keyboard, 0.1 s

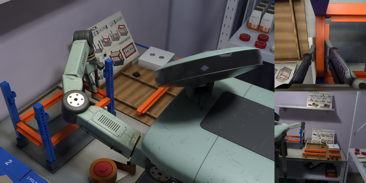R -180 880 1117, 14 98 -10, -61 1 -79, 22. Base. Camera 1043, 1 63 78, 100 -2 0

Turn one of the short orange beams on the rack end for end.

> x10
